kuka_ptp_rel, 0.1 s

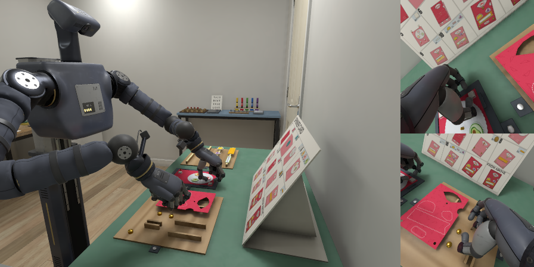R joints 37 51 -46 109 59 -62 39, 520 -178 54, -16 32 -93, 97 21 -9, 17, tips 17 25 106, 17 70 107, 7 44 75, -10 40 66, -21 39 60. L joints 46 24 -62 97 18 -82 62, 572 75 8, 0 0 -100, -100 -6 0, 11, tips 18 -28 106, 18 -64 108, 6 -44 64, -11 -43 57, -22 -41 51. Torso joints 676. Camera 798 -727 412, -31 92 -24, 95 31 -2

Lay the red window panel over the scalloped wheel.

R: PTP_REL {A1 -0.43, A2 -0.77, A3 -0.44, A4 -0.11, A5 -1.20, A6 0.28, A7 0.56}
R: GRIP(17.3)
L: PTP_REL {A1 0.15, A2 -0.12, A3 0.99, A4 1.95, A5 0.54, A6 -1.10, A7 0.63}
L: GRIP(17.4)
L: SET_middle({middle_x 0.0, middle_y 0.4, middle_z 1.9})
L: SET_little({little_x 0.2, little_y 1.5, little_z 3.7})
